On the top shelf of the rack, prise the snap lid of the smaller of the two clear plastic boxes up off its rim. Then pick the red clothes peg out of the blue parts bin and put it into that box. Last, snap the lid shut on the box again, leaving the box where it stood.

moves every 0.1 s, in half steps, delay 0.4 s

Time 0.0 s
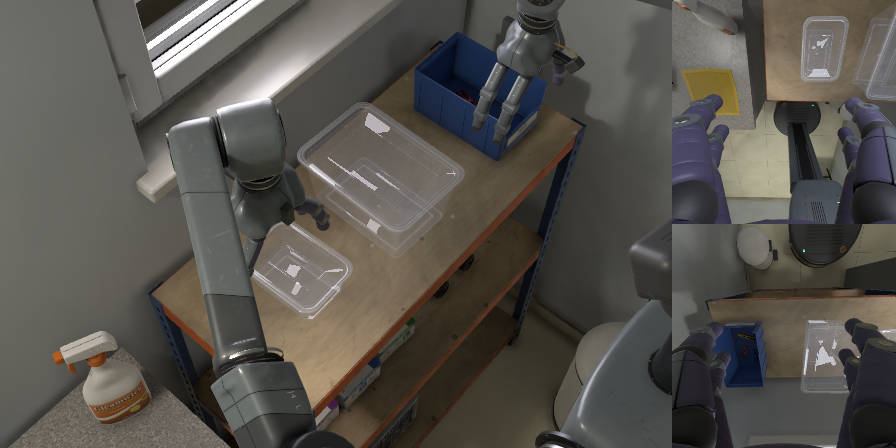C556 R571785504500600500433500426151t522413676i522587676m478587676r478413676e672726469 L469772420500600500567500575151t522588676i522412676m478412676r478588676e486728317

hold
R491502491498504503500 L500510507
R482506477493512510500 L500524517
R466510461487520518500 L501544533
R451516445481528526500 L503562547
R442522434472536532500 L504576557500498500500
R436526427464540536500 L502584563e493514551
R435530429459540537500 L502586566e495516555
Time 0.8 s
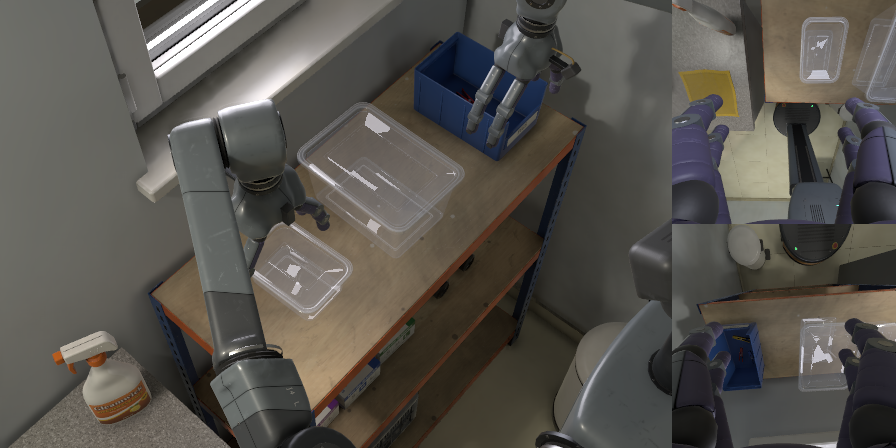C556 R567786499493600495427491432151t522413676i522587676m478587676r478413676e673728470 L469777423500600500567500575151t522588676i522412676m478412676r478588676e485729320

R436536432455538539500 L504586567e492522559
R437546437450536538500 L502588566502498501500e494526560
R436552445448534539500 L502588566e496530561
R434558448449532540500 L502588566e497534562
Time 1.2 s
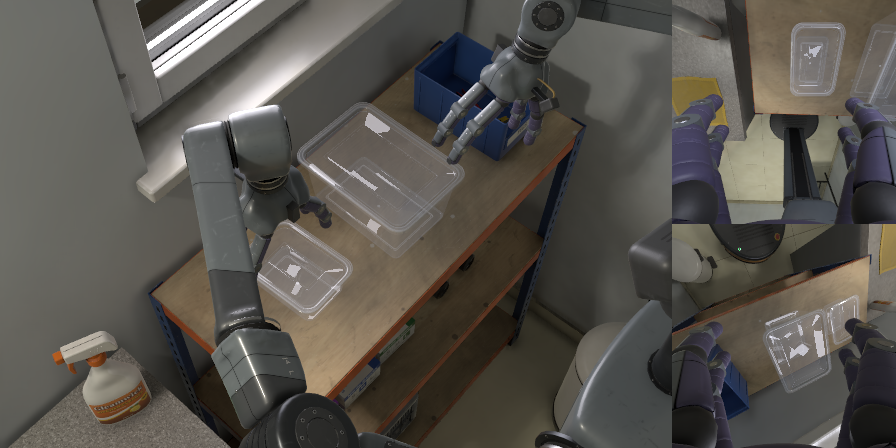C556 R552792483465591478418459461151t522413676i522587676m478587676r478413676e679738474 L470795437500600499566500575151t522588676i522412676m478412676r478588676e484733332

R432560447449532540500 L502588566e501536564
R443550452457528533500 L501570550
R461532465471520523500 L500542527
R471520472481514516500e504536498 L499522512
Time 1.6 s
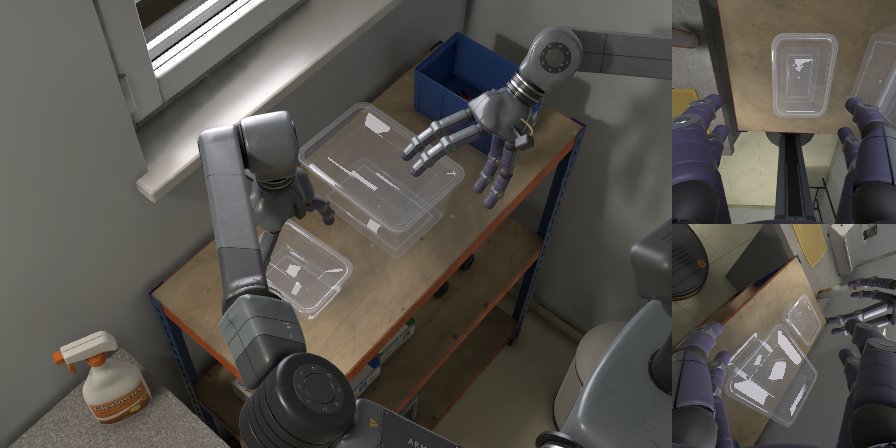C556 R537802470434565462429430503151t522413676i522587676m478587676r478413676e686763480 L470815451500600499565501576151t522588676i522412676m478412676r478588676e483739347

R475520477485512514500e501522498 L500520507e499510502
R475522477483512513500e498548499 L500522510e499508512
R472520477482514514500e495562497 L501524513500498500500e501508513
R464530467476520517500e490580493 L500528510e500510510
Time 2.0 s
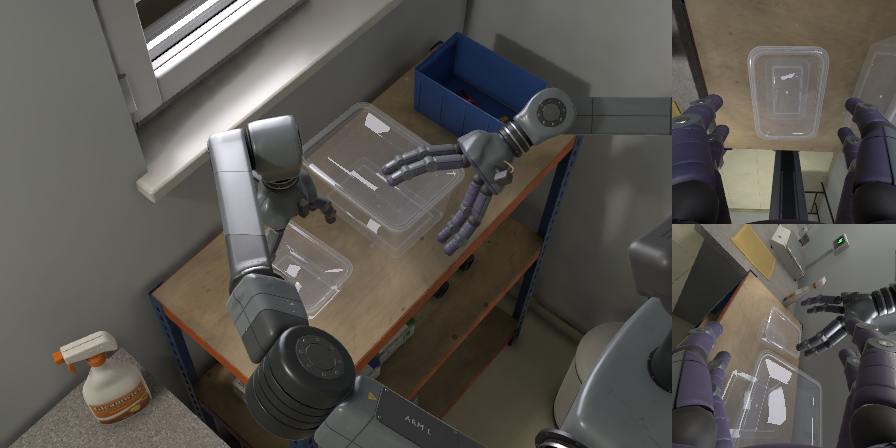C556 R528808463419543460445422530151t522413676i522587676m478587676r478413676e687782481 L470826459500600499565501576151t522588676i522412676m478412676r478588676e483744354

R452538451465530522500e482610487 L499528504
R444538438461536524500e471626479 L500522497
R449534437463538518500e463622473
R454532440463538513500e454620465 L500500497
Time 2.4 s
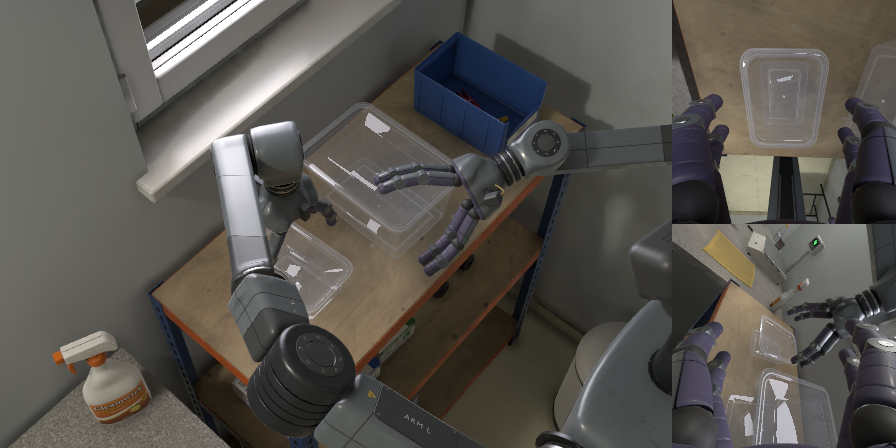C556 R522813458411529464457422545151t522413676i522587676m478587676r478413676e687790481 L471831461500600500565500576151t522588676i522412676m478412676r478588676e483747357

R462532446464536509500
R469530451465536504500 L500500503
R472532453464536502500
R476536458464538499500
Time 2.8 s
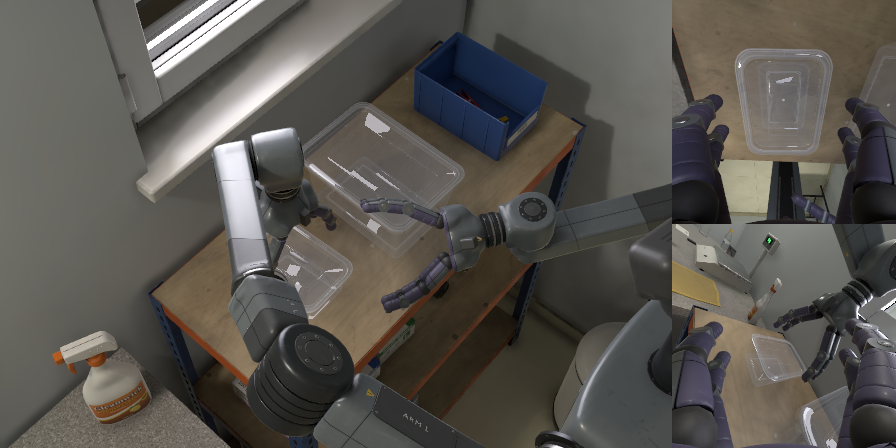C556 R508821444401505487487438577151t522413676i522587676m478587676r478413676e678823475 L470835461500600500565500576151t522588676i522412676m478412676r478588676e483748358

R480540463464540496500e440596408
R485544472462544495500e439586397
R492550484460550494500e441576379
R499550494462552498500e446562373
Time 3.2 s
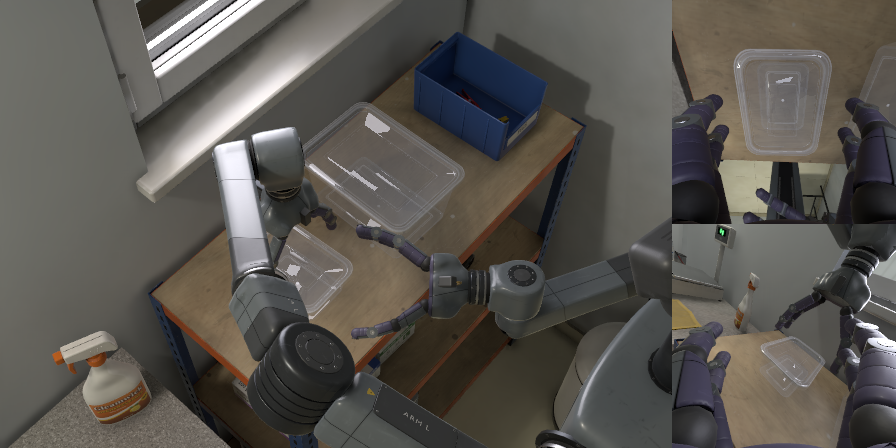C556 R502828436401503514512461591151t522413676i522587676m478587676r478413676e666847459 L471835461500600500565500576151t522588676i522412676m478412676r478588676e483748358

R505548503466554503500e450546378
R501546513473546503500e455530409
R485542524484528501500
R475538531493514500500
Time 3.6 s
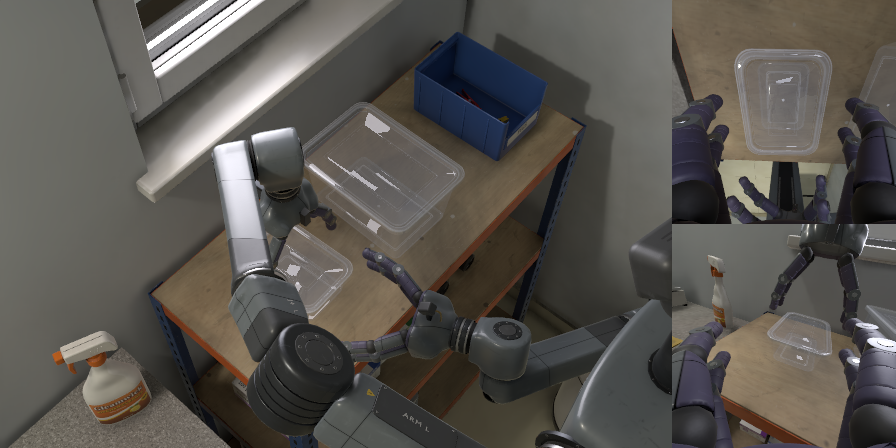C556 R500838433412514546544487589151t522413676i522587676m478587676r478413676e653863435 L471835461500600500565500576151t522588676i522412676m478412676r478588676e483748358

R475530529
R482518519
R493506507
hold
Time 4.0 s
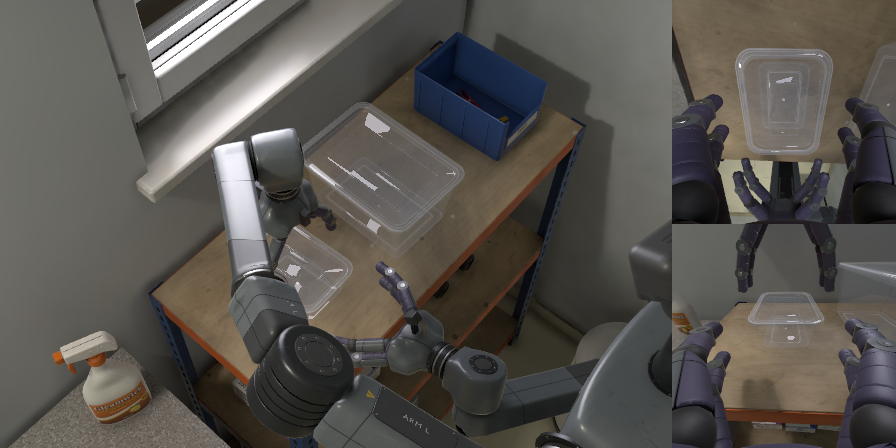C556 R498848437425521563565500576151t522412676i522587676m478587676r478413676e645867422 L470835461500600500565500576151t522588676i522412676m478412676r478588676e483748358

R501500498
hold
R494504505 L501508498
R483510513 L503522495
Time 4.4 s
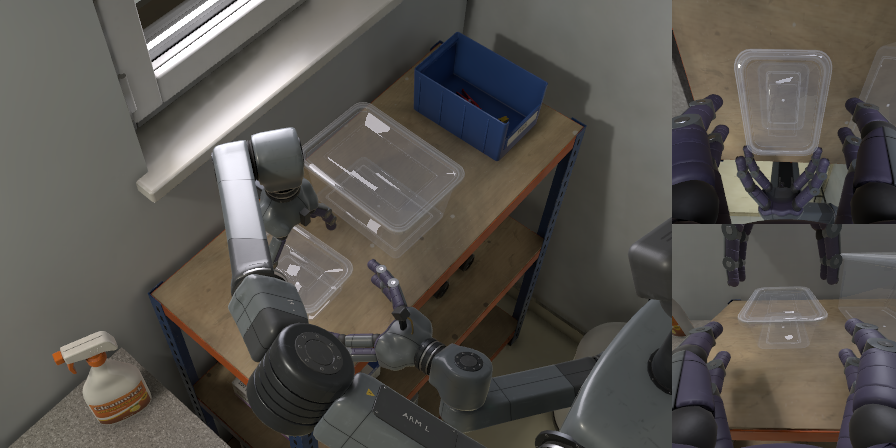C556 R496850440426521564565500576151t522412676i522587676m478587676r478413676e644867422 L470835461500600500565500576151t522588676i522412676m478412676r478588676e483748358

R475512521500498500500 L505532493500498500500e487524493
R467512528 L501532496e486530492
R463508530 L500530497
R462506532e470498515 L500528500
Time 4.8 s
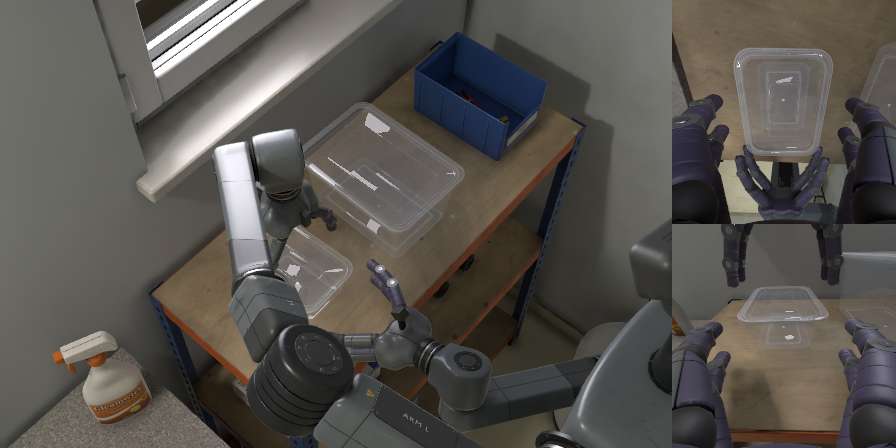C556 R494851441426521563565500576151t522412676i522587676m478587676r478413676e642867422 L471837461500600500565500576151t522588676i522412676m478412676r478588676e482749358

R467502528e471498516 L503520500
R475502521e477498511
R483502513
R494500505
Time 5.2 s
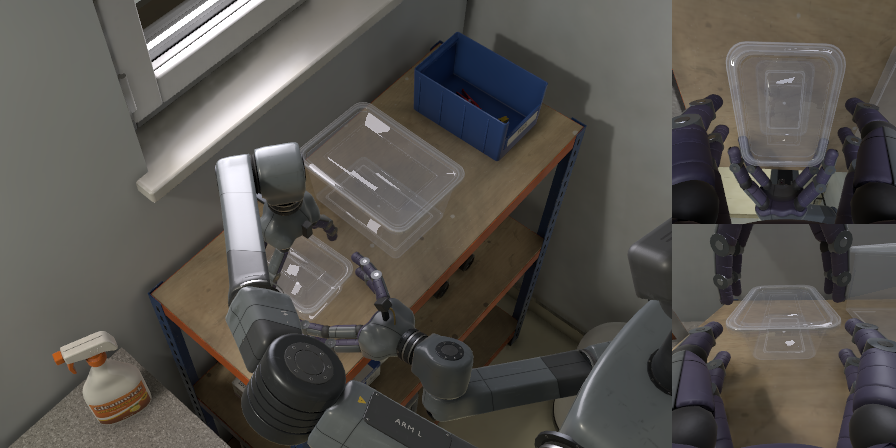C556 R486853448425521563564499577151t522412676i522587676m478587676r478413676e637867425 L471844460500600500564500577151t522588676i522412676m478412676r478588676e480754357

hold
hold
R500500500
Rt500505500i500495500m500495500r500505500 Lt500495500i500505500m500505500r500495500
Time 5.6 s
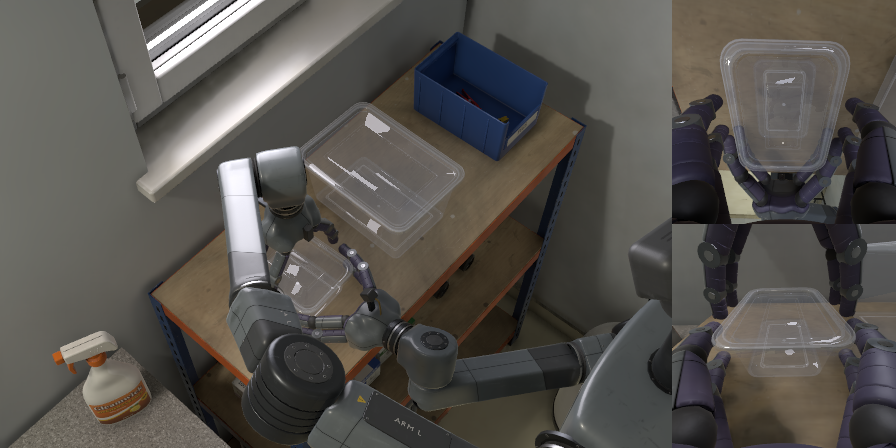C556 R482854451425521563564500577151t522412676i522587676m478587676r478413676e633867427 L471845460500600500564500577151t522588676i522412676m478412676r478588676e480754357

L500500500
Lt500495500i500505500m500505500r500495500
Rt500503500i500496500m500496500r500504500 Lt500497500i500504500m500504500r500496500
Rt500503500i500496500m500496500r500504500 Lt500497500i500505500m500505500r500495500
Rt500503500i500496500m500496500r500504500 Lt500497500i500504500m500504500r500496500
Rt500503500i500496500m500496500r500504500 Lt500497500i500504500m500504500r500496500
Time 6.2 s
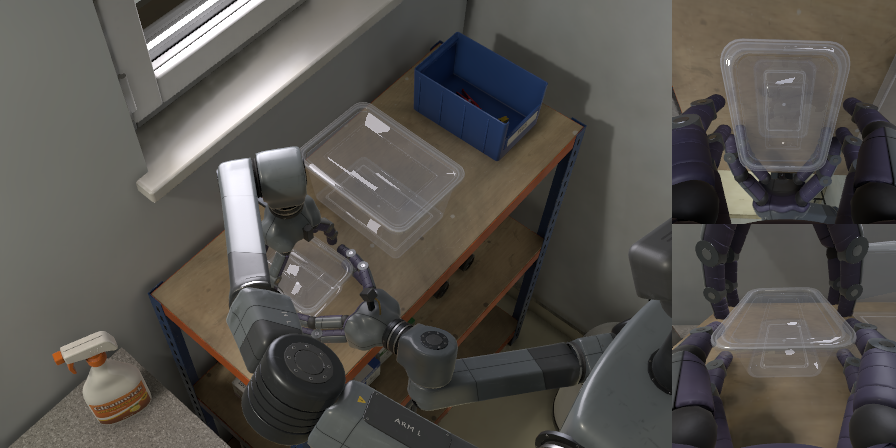C556 R482854451425521563564500577146t522417676i522583676m478583676r478417676e633867427 L471845460500600500564500577147t522583676i522417676m478417676r478583676e480754357

Rt500503500i500501500m500496500r500504500 Lt500499500i500499500m500499500r500501500
Rt500498500m500496500r500504500 Lt500487503i500522504m500523504r500477504
Rm500496500r500504500 Lt500470504i500547502m500547502r500453502
Rm500496500r500504500 Lt500457501i500566495m500566495r500434495
Rm500496500r500504500 Lt500457501r500434495
Rm500496500r500504500 Li500564495m500564495
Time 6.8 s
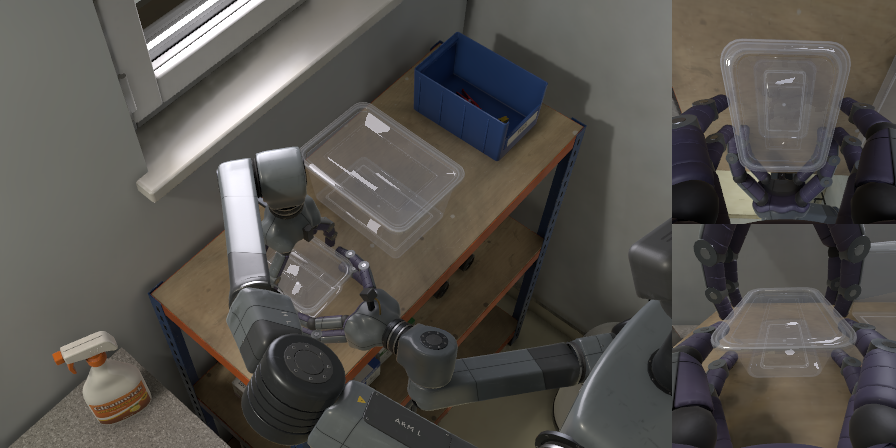C556 R482854451425521563564500577139t522422676i522579676m478575676r478425676e633867427 L471845460500600500564500577139t522579676i522421676m478421676r478579676e480754357

Rm500496500r500504500
Rm500496500r500504500
Rm500496500r500504500
Rm500496500r500504500
Rm500496500r500504500
Rm500496500r500504500
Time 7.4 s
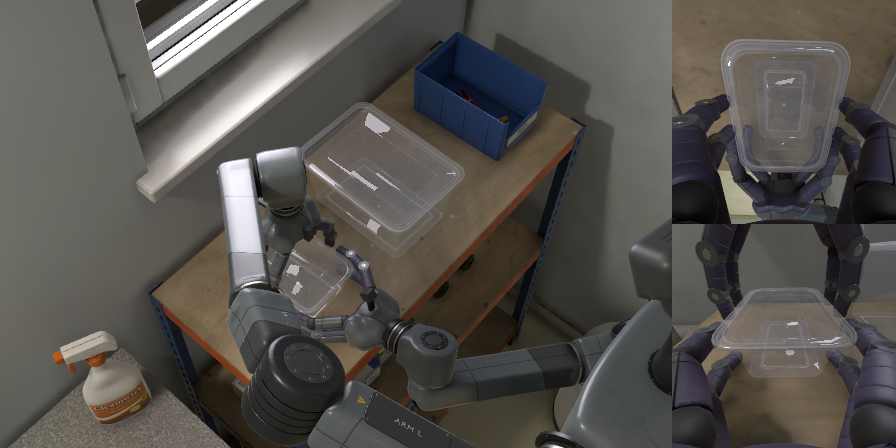C556 R482854451425521563564500577143t522418676i522580676m478568676r478432676e633867427 L471845460500600500564500577134t522577677i522424677m478424677r478577676e480754357

Rm500496500r500504500
Rm500496500r500504500
Rm500501500r500504500
Rt500514501i500488502m500489500r500511500
Rt500531502i500463504m500466497r500533497
Rt500545500i500440499m500444489r500554489
Rt500544499i500434496m500437485r500559485
Ri500434496r500557486
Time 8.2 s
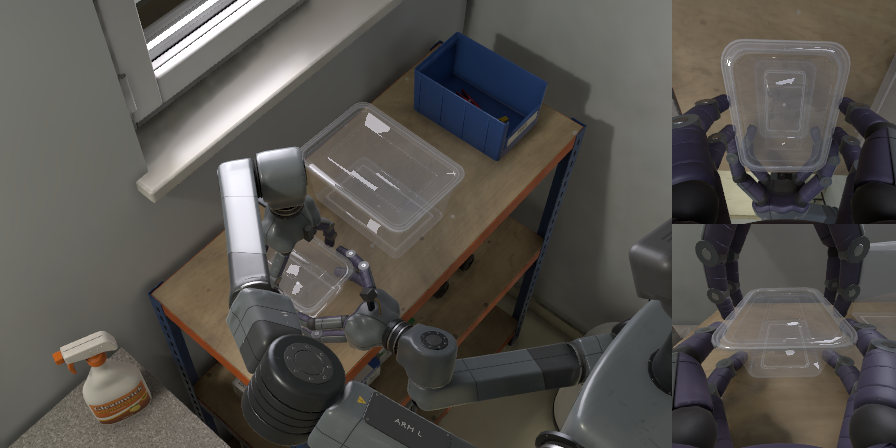C556 R482854451425521563564500577143t522418676i522580676m478563676r478439676e633867427 L471845460500600500564500577134t522577677i522424677m478424677r478577676e480754357

Ri500436497m500436484
Rt500540500m500438485
hold
Rm500439486
L498498499
R502502501 L498494499
R502504501m500437485 L498490499
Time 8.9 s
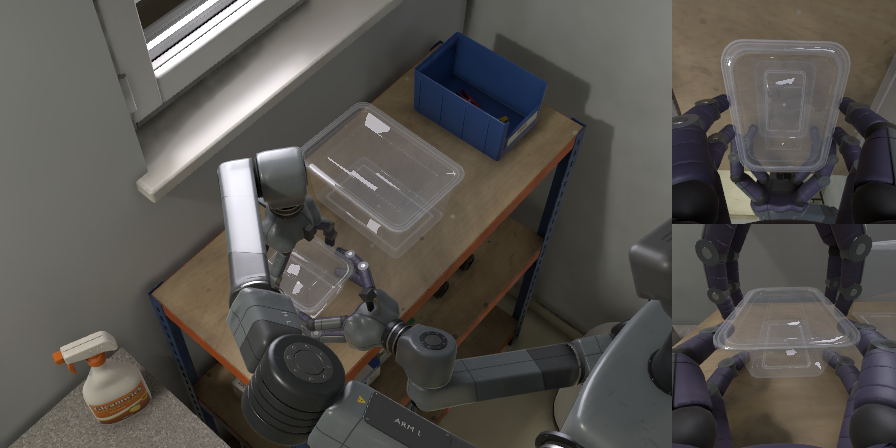C556 R482854451425521563564500577130t522428675i522577676m478562676r478443676e633867426 L471845460500600500563500577134t522577677i522424677m478424677r478577676e480754357

R503506500 L498486499
R503508500 L498484499
hold
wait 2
Rt500520502i500468504m500466498r500530497
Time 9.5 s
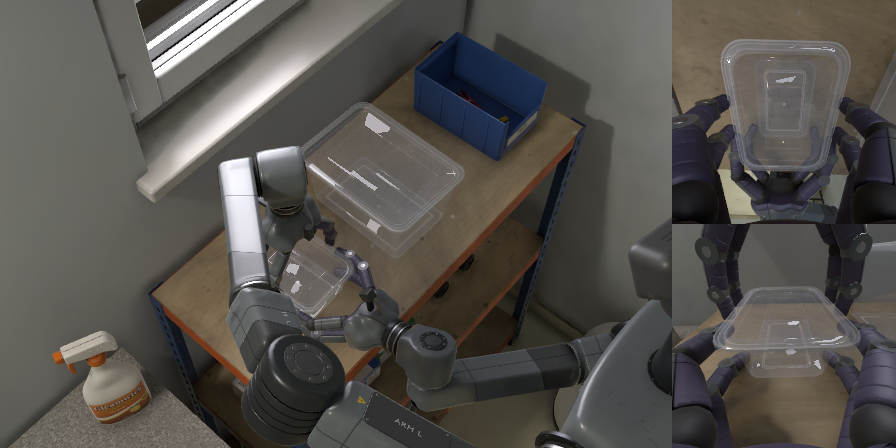C556 R482854451425520563564500577130t522428675i522577676m478562676r478443676e633867426 L471844460500600500563500577134t522577677i522424677m478424677r478577676e480754357

R503506502t499500500i500500501m500500501r500500501 L497488500
R503504502t500499500i500501501m500501500r500499500 L499484502
R503502500t500499501i500502501m500503500r500498500 L500480500
Rt500499501i500502501m500503500r500497500 L500474500
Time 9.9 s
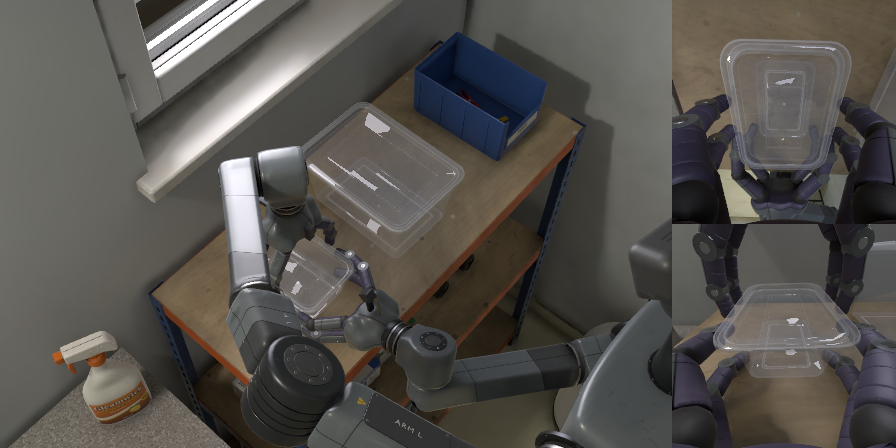C556 R482854451425521563564500577128t522428675i522576675m478562676r478443676e633867426 L471843460499600501563500577134t522577677i522424677m478424677r478577676e480753356

R500498500t500493500i500507500m500511500r500489500 L500474500
R500496500t500491500i500508500m500516500r500479500 L500474500
R503496500t500496500m500513500r500482500 L501478498
R511498491i500501500 L501486498
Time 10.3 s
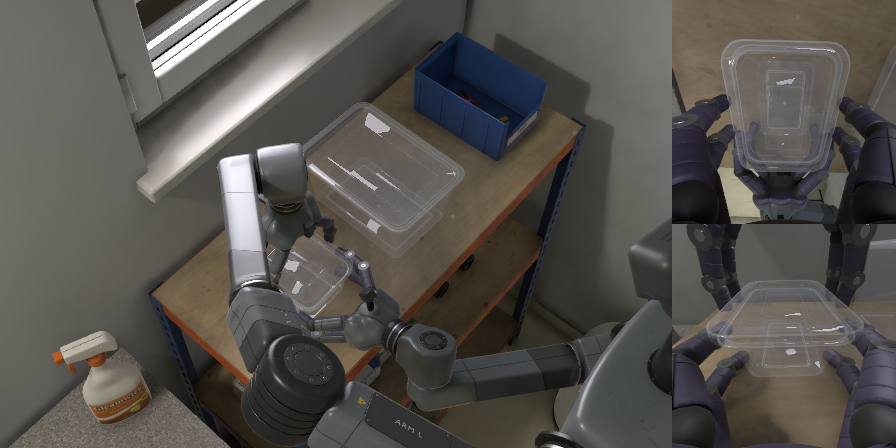C556 R482854451425521563564499577134t522425675i522579676m478565676r478440676e633867426 L471841460499600500564500577134t522577677i522424677m478424677r478577676e480752356

R523498482i500496500m500501500
R533496472i500494500
R540494465e533500492
R543490464r500501500e533500494
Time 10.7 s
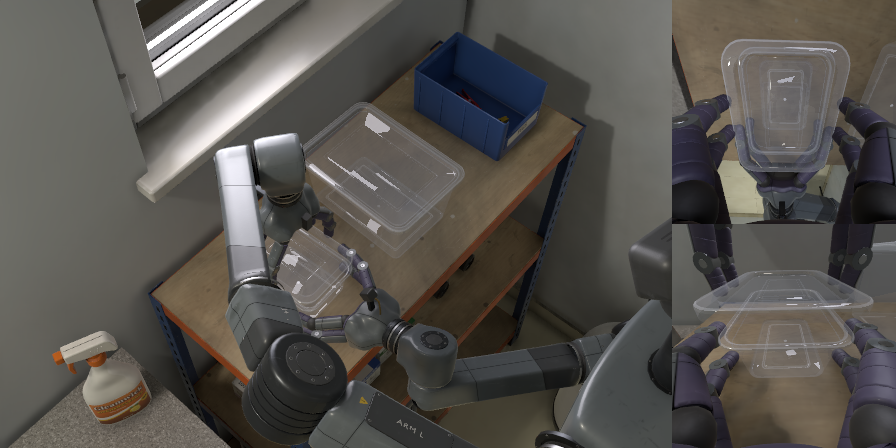C556 R483854451425521563564500577150t522418676i522587676m478580676r478420676e634867426 L471835460500600500564500577134t522577677i522424677m478424677r478577676e481751356

R541486468
R531488473
R521490481
R511494491
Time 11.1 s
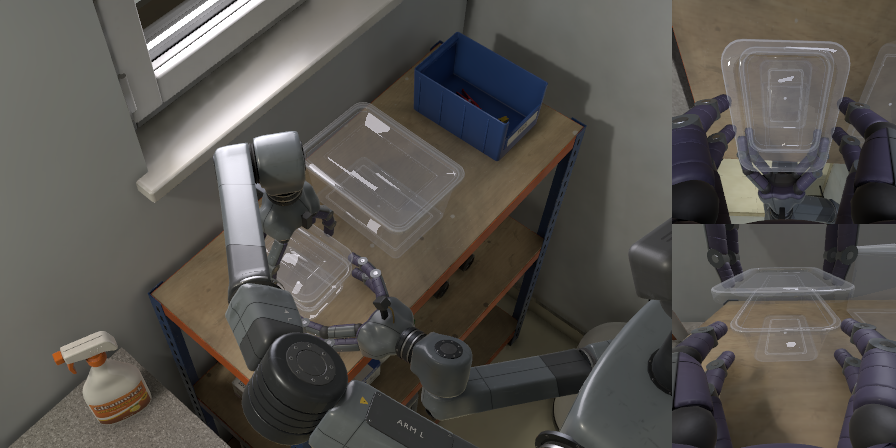C556 R490853444425521562564500577143t522419676i522581676m478581676r478419676e641867424 L471835460500600500564500577134t522577677i522424677m478424677r478577676e481751356

hold
hold
Rt500504501i500497500m500496500r500503500 L484488491
R501496498t500512501i500489500m500488500r500511500 L468476479
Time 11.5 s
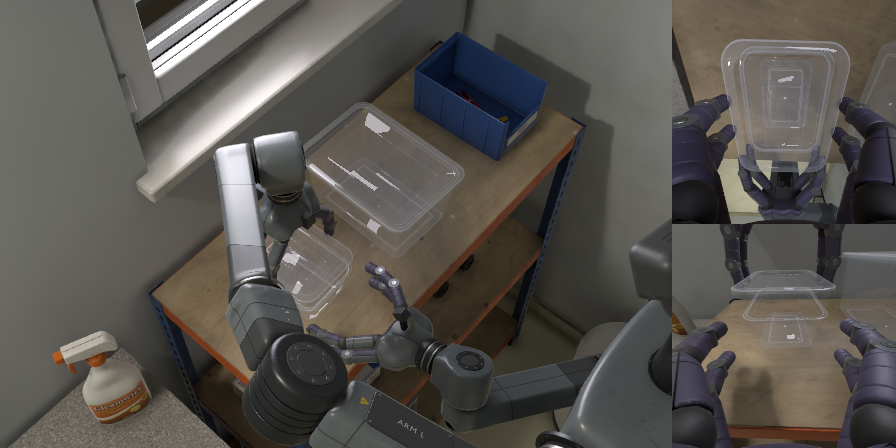C556 R497850439425521563564500577143t522419676i522581676m478581676r478420676e645867422 L471835460500600500564500577134t522577677i522424677m478424677r478577676e481751356

R505480496498500499500t500511500 L451472458
R512458494495500497500t500509499i500490499m500489499r500510499 L441474435e485486442
R519430494493500493500t500505500i500490500m500489500r500511500e482504484 L433476418e484486427
R520412497495498489500t500504500i500489500m500488500r500511500e466506486 L433480408e482494418
